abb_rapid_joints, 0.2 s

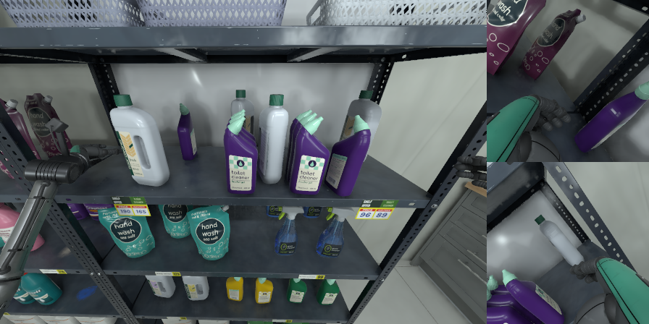R joints -4 30 65 133 87 -84 62, 331 -395 150, 56 79 -25, 82 -58 1, 96, tips 16 -18 120, 21 110 122, 4 111 123, -12 112 119, -28 109 99. L joints 23 35 12 102 12 -53 98, 611 473 76, 92 -27 -27, -29 -96 -1, 70, tips 15 -5 125, 21 -90 126, 4 -91 125, -13 -93 121, -27 -92 108. Torso joints 430. Base. Camera 93 1 299, 89 1 -46, 1 -100 0
T_ROB_R: MoveAbsJ [-3.7,30.4,65.4,133.4,86.8,-84.0,62.1], vmax, fine, tool0;
T_ROB_R: g_MoveTo 96.0;
T_ROB_R: Set_thumb [15.6,-17.6,120.0];
T_ROB_R: Set_index [21.1,110.5,122.3];
T_ROB_R: Set_middle [3.9,111.4,122.7];
T_ROB_R: Set_ring [-12.1,111.9,119.2];
T_ROB_R: Set_little [-27.8,109.0,98.8];
T_ROB_L: MoveAbsJ [22.5,35.0,11.8,101.5,12.3,-53.2,97.6], vmax, fine, tool0;
T_ROB_L: g_MoveTo 70.4;
T_ROB_L: Set_thumb [15.0,-5.2,125.1];
T_ROB_L: Set_index [20.8,-90.1,125.9];
T_ROB_L: Set_middle [3.9,-91.1,125.4];
T_ROB_L: Set_ring [-12.7,-92.7,121.2];
T_ROB_L: Set_little [-27.4,-92.0,108.2];
Set_torso [429.9];
Set_base [0.0,0.0,0.0];

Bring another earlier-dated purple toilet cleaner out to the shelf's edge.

T_ROB_R: MoveAbsJ [-3.7,30.4,65.4,133.4,86.9,-84.1,62.0], vmax, fine, tool0;
T_ROB_R: Set_index [21.2,113.1,120.2];
T_ROB_R: Set_ring [-12.0,112.1,119.1];
T_ROB_R: Set_little [-28.3,109.6,98.7];
T_ROB_L: MoveAbsJ [31.9,33.5,6.9,90.0,9.8,-49.8,97.0], vmax, fine, tool0;
T_ROB_L: g_MoveTo 62.7;
T_ROB_L: Set_thumb [15.0,-2.2,125.1];
T_ROB_L: Set_index [20.8,-92.1,125.9];
T_ROB_L: Set_middle [3.9,-92.1,125.5];
T_ROB_L: Set_ring [-12.7,-92.5,121.2];
T_ROB_L: Set_little [-27.8,-93.5,107.6];
Set_base [0.0,-0.1,0.0];
